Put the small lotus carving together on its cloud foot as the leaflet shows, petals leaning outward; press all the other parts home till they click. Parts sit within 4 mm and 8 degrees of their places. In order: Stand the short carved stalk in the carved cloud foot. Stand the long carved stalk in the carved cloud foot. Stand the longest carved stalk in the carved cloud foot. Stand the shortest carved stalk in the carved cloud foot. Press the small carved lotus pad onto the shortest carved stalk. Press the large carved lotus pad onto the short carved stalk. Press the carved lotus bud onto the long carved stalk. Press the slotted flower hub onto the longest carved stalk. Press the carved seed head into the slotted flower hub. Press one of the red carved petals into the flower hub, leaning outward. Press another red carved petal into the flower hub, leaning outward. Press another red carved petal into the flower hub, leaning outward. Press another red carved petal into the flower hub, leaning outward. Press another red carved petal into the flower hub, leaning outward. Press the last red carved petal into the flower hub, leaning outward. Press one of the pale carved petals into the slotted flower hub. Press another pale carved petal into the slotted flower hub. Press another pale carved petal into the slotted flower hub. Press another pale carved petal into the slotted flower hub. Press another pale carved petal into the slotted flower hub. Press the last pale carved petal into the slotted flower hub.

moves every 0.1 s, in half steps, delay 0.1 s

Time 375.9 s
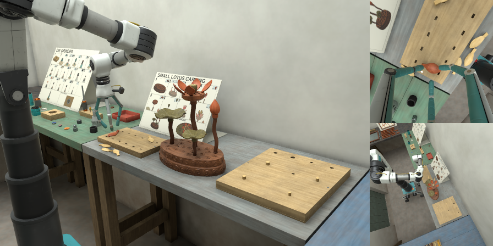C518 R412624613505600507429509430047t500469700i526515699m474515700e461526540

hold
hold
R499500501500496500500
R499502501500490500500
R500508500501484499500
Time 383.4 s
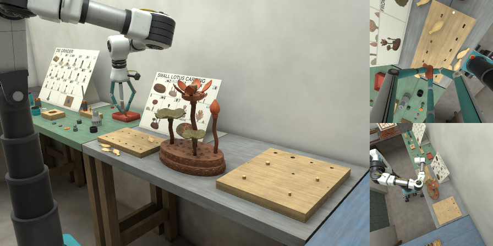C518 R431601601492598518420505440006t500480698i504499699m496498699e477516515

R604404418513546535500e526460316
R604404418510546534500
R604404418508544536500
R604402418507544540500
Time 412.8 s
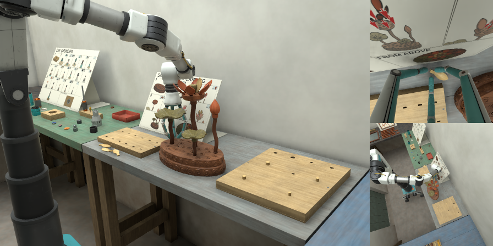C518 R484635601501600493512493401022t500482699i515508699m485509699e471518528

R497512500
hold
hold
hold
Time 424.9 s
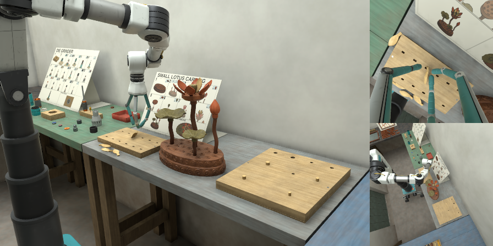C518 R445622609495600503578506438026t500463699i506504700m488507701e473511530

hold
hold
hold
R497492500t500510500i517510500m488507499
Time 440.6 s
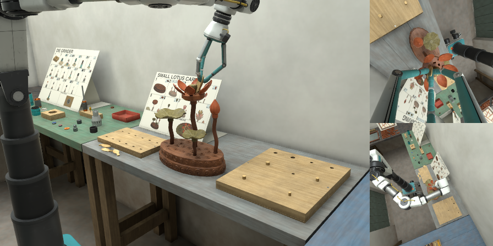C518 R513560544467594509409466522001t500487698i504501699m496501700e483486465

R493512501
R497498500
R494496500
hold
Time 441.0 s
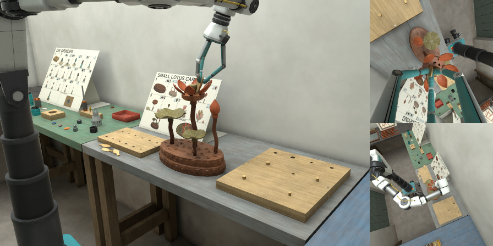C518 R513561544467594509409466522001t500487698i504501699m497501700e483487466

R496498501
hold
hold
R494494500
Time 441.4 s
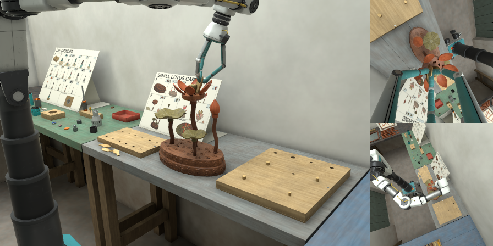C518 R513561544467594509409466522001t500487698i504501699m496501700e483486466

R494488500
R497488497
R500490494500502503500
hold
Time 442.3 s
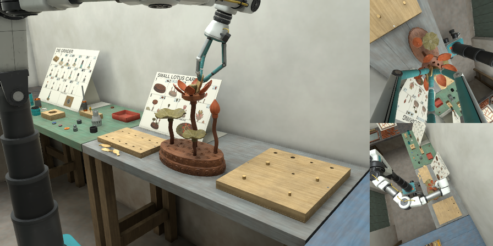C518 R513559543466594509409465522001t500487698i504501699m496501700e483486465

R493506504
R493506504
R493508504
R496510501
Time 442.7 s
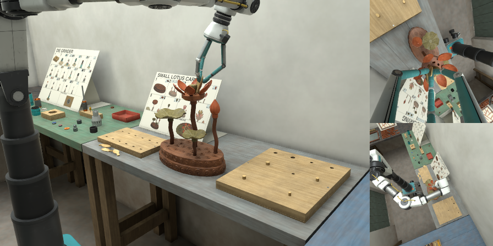C518 R512561544466593509409465522001t500487698i504501699m496501700e483487466

R497512500
R497512500
R496510498
hold
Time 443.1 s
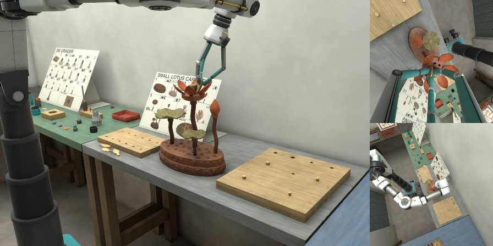C518 R512563544466594509409465522001t500487698i504501699m496501700e483487466

hold
hold
hold
Rt500496499i503503500m496503500
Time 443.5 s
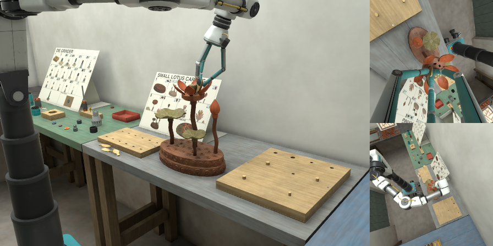C518 R512563544466594509409465522001t500487698i504501699m496501700e483488466

Rt500497499
R496498501t500497499i503503500
Rt500494500
Rt500495502
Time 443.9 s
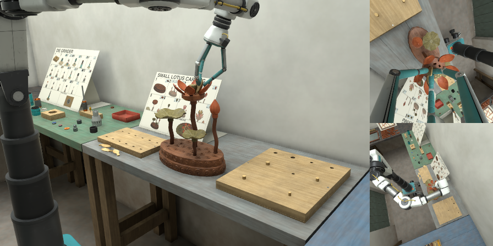C518 R512563544466594509409465522009t500484697i507504699m493504700e483488466

Rt500496502
hold
R497498500
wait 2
R497494500
R497490500
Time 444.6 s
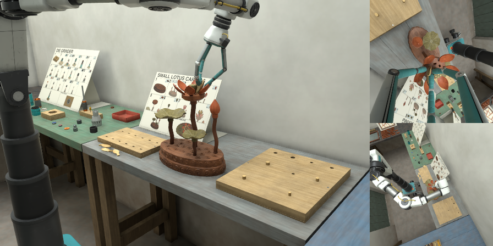C518 R512563544466594509409465522013t500478699i507504700m493504700e483488466

R500480500
R500472500
R501464499
R501458499
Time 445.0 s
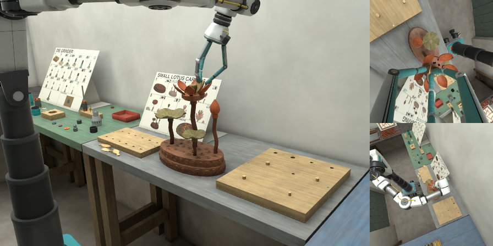C518 R513561544466593509409465522013t500478699i507504700m493504700e483487466

R501458499
R501464499
R501474499
R500480500
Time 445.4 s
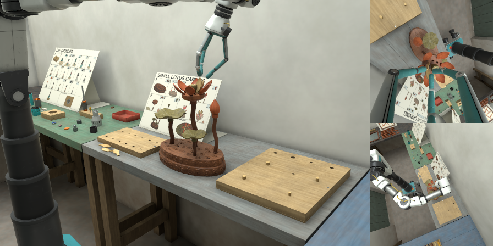C518 R514555543466594509409465523013t500478699i507504700m493504700e483485466

hold
hold
hold
hold
R493492501t500503501i509505500m491505500
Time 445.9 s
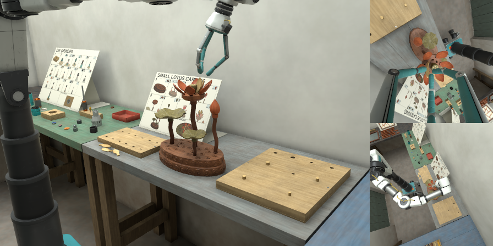C518 R514553543466594509409465522013t500478699i507504700m493504700e483484466

R484486504t500498501i513508500m487508500
R460482512499504496500t500491500i517509500m484510500
R432484524496506493500t500485500i516509500m484509500
R398494537493510490500t500487500i512507500m487507500
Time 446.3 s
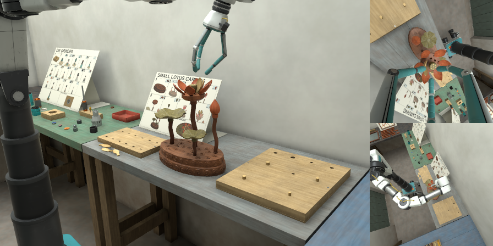C518 R511551544467594509409466524040t500473700i523513700m478513700e483484465

R369504547492512488500e494492479
R353516553491514487500i503502500e498494491
R348528553491516487500e501498504
R351548550492516488500e505504520
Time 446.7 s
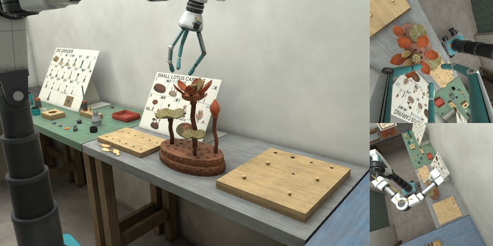C518 R492552552475596507409474531061t500463700i532518700m468518700e482482462

R359568548492514488500
R369588544495512488500
R376602543496512490500
R381610542496512490500
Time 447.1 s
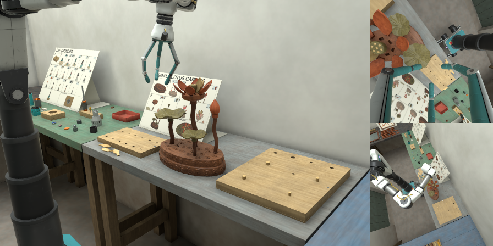C518 R470564560482598504410482540061t500463700i532519700m467518700e483483468

R385612541496512490500e511534577
R385614541496512490500
R384614539496512490500
R384614539496512490500
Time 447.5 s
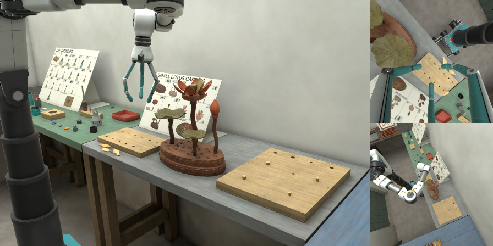C518 R452583566488599502412489546061t500463700i532519700m467518700e485489480

R384614539496512490500
R385614541496512487500
R385614541496512487500e471570630
R384614542498512489500e459574630
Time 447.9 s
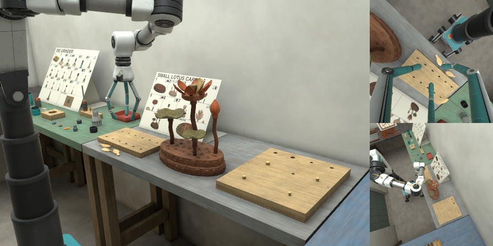C518 R434602573494600500415495552061t500463700i532519700m467518700e484498500

R385614541498512489500
R394608535498510489500
R405600530499510490500
R430578521
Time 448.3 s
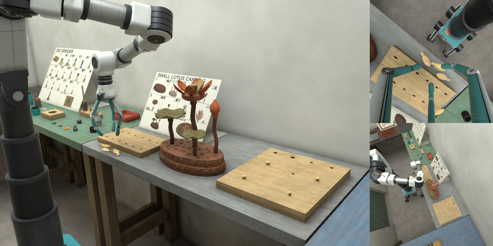C518 R417620579501600497418502558061t500463700i532519700m467518700e476511522

R454554515502504496500
R476530509500502497500
R489514502
hold
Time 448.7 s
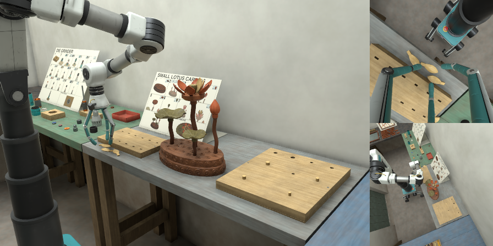C518 R410629582503600497420504560061t500463700i532519700m467518700e469520531

hold
hold
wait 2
Ri494497500m506497500
hold
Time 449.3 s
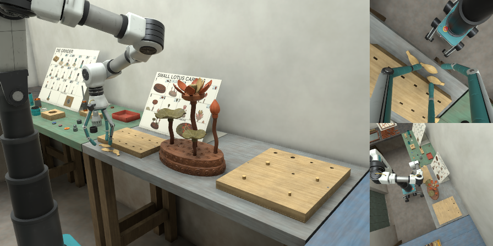C518 R409630581503600497420504560061t500463700i532519700m468518700e469521531

Ri494497500m506497500
Ri494496500m506497500
Ri495496500m506497500
hold
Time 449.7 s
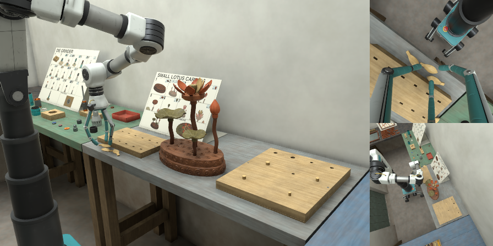C518 R409630581503600497420504560049t500463700i524514700m476514700e469521531

hold
Ri499500500
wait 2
R499508501
R501516501
R501524501
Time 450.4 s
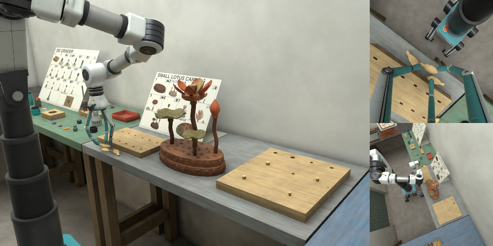C518 R410630582503600497420504560044t500463700i521512700m479513700e469521531

R501526501e497508497
R501526501e497508497
R500522500e497506500
R499518501
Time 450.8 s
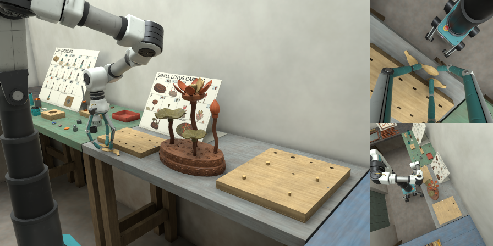C518 R410635582503600497420504560044t500463700i521512700m479513700e468523531

R497512500
R497508500
hold
hold
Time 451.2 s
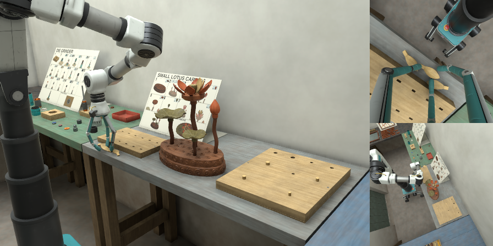C518 R410637582503600497420504560044t500463700i521512700m479512700e467524532

hold
hold
hold
hold
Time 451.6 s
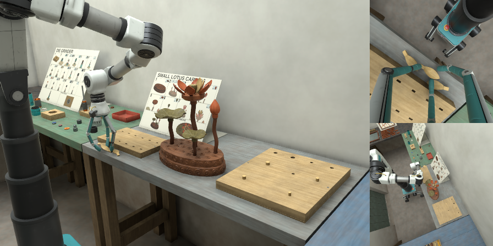C518 R410637582503600497420504560044t500463700i521512700m479512700e467524532

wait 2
Ri497498501m503498501
hold
Ri497498501m503498501
Ri496498501m504497501
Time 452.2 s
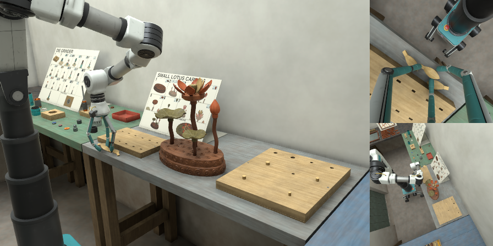C518 R410637582503600497420504560041t500463700i519511700m481511701e467524532

Ri495497500m505497500
Ri495497500m506497500
Ri494497499m507496499
Ri494497499m506496499
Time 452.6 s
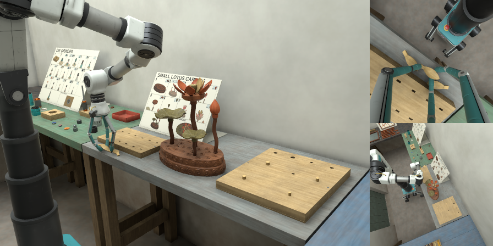C518 R410637582503600497420504560033t500463700i514508701m486508701e467524532

Ri494496499m506496499
Ri495497499m504498499
hold
hold
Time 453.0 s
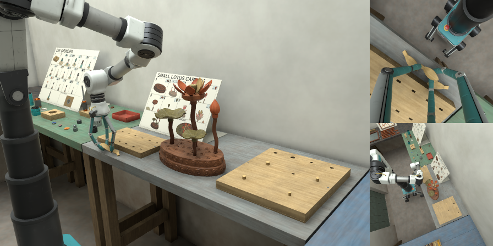C518 R410637582503600497420504560022t500462700i507504700m494504700e467524532

hold
R499498499
R500496500
R501490499
R503482497
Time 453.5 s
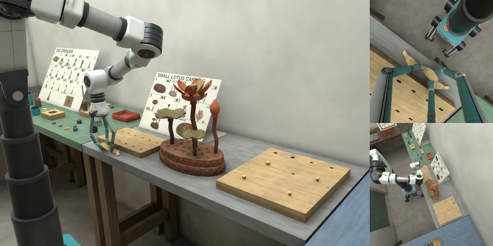C518 R410637582503600497420504560021t500462700i506504700m494503700e468524531

R506474495
R509470492
R516466488
R519466485
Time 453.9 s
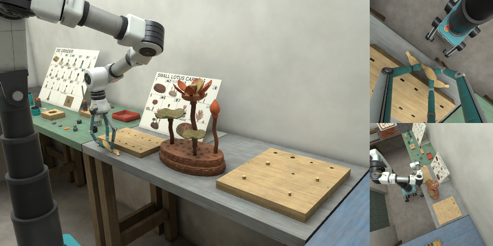C518 R411633581503600497420504560021t500462700i506503700m494503700e469522530

R523470481
R523476481500500500500
R516484485
hold
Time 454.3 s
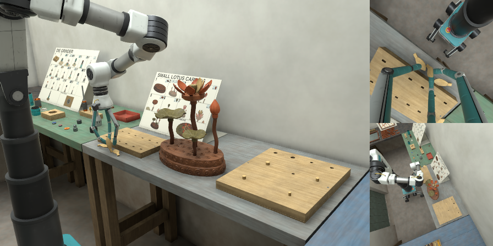C518 R415628578503600498420504560021t500462700i506503700m494503700e473518526

R500498497500500500500
hold
hold
hold
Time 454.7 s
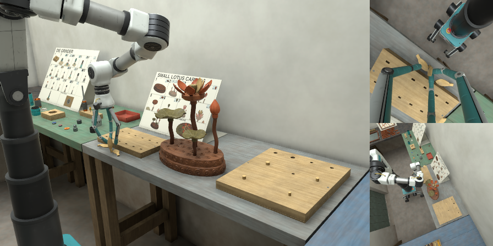C518 R416628577503600498420504560021t500462700i506503700m494503700e474517524

Rt500506500i496498500m504498500
hold
Rt500506500
Rt500506500
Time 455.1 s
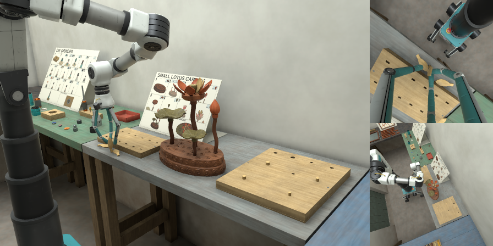C518 R417628577503600498420504560016t500468700i505502700m495502701e474517524

R497498500t500506500
Rt500506500
Rt500506500
Rt500506500
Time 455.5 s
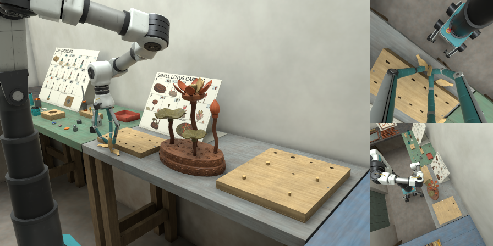C518 R416628577503600498420504560011t500475700i505502700m495502701e474517524

Rt500506500
Rt500506500
Rt500506500
Rt500506500
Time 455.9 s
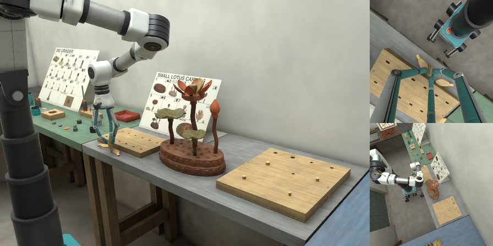C518 R416628577503600498420504560005t500484700i505502700m495502701e474517524

Rt500501500
Rt500505498i491495496m510495496
Rt500510496i484491493m516491493
Rt500514494i480489490m520489490
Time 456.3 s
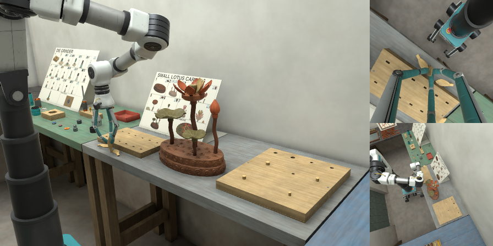C518 R417628577503600498420504560002t500486699i505502700m496502700e474517524

Rt500513495
Rm520489490
hold
hold
R497492500
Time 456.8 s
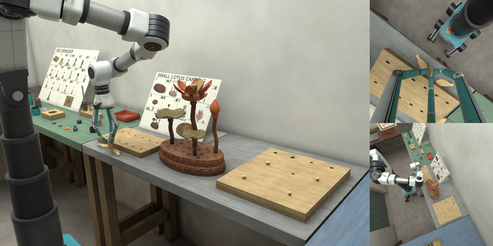C518 R417628577503600498420504560001t500487699i504502700m496501700e474517524

R497484500
R497474500e509480498
R499468499
R497466500
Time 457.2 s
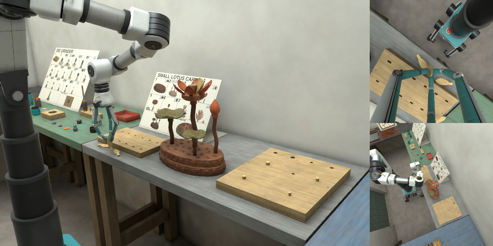C518 R416625577503600498420504560001t500487699i504502700m496501700e474516524

R497468500
R497476500
hold
hold
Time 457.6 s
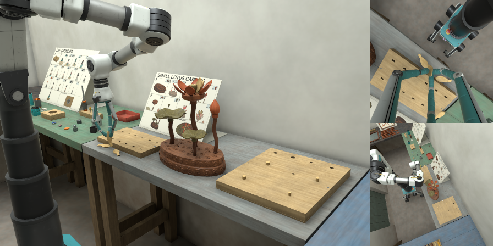C518 R417620577503600498420504560001t500487699i504502700m496501700e475513524

hold
hold
R501490499
R510476496503502500500
R530452486504506502500
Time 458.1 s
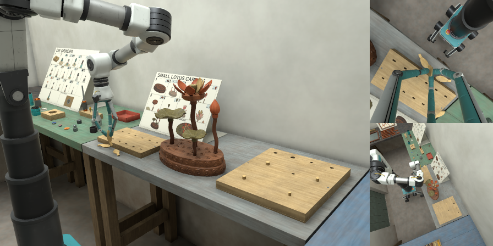C518 R417619577503600498420504560001t500487699i504502700m496501700e475513524

R553428475507512502500
R578408464508516503500e549428387
R594396454511520503500
R602390452513522505500
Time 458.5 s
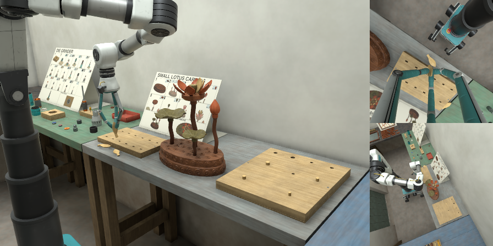C518 R428606572502600503425500566001t500487699i504502700m496501700e483502508

R605386449514522506500
R607386451512522508500
R607386451512522508500e496440330
R607386451511522506500e484446341
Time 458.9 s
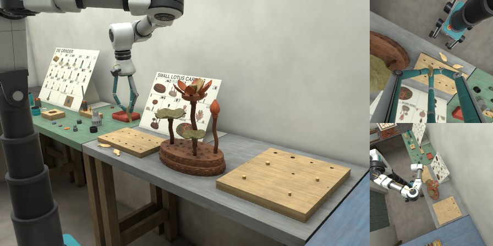C518 R444590565499600509433492574001t500487699i504502700m496501700e485494487

R605386452511522506500e475456349
R607386451511522506500e464464357
R607386451512522508500
R607386451512520508500
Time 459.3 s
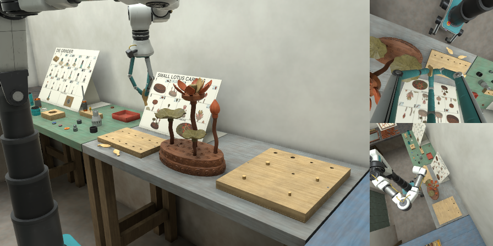C518 R462571558497599517443485581001t500487699i504502700m496501700e482486463

R607386451511522509500
R610390451511522509500
R611396449512522510500
R618416445512522510500
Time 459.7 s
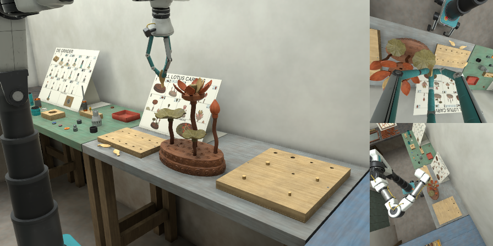C518 R480553550494597524454476586001t500487699i504502700m496501700e475483446

R623438441514524512500
R618474445512524510500
R602508452509520510500
R572536466507514507500
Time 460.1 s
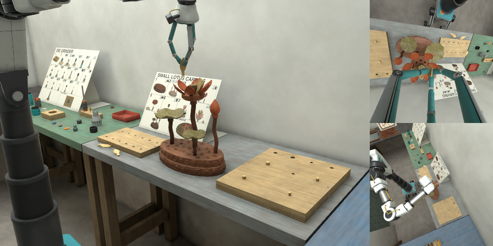C518 R500544541491594532468467589001t500487699i504502700m496501700e471483438

R543552479
R519556491503506500500
R504554496
R499544499
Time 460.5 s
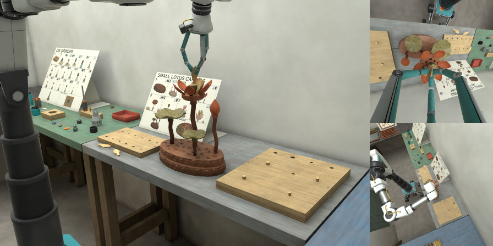C518 R508552538490593535473464589001t500487699i504502700m496501700e470485436

R497532500
R497518500
hold
hold
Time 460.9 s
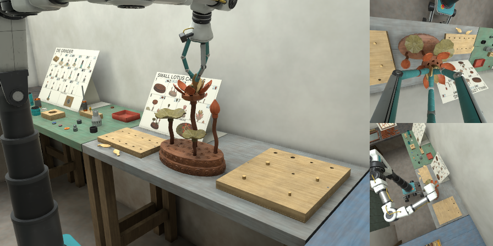C518 R508557538490593535474464589001t500487699i504502700m496501700e469487435

hold
hold
R496498501
hold
R494496503
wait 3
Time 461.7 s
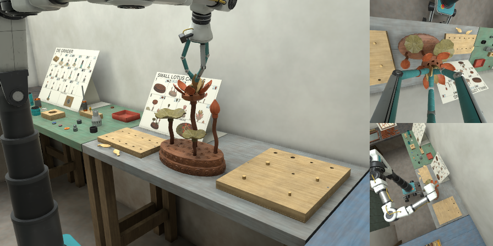C518 R507557538491593535474464589001t500487699i504502700m496501700e469487435

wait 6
R496500498
R497504497
R497508494
R497510494
R497510497
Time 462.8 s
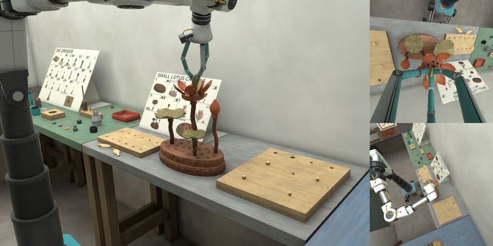C518 R507558538490593535473464589001t500487699i504502700m496501700e469487435

R497508503
R498508504
R498508507
R497510506
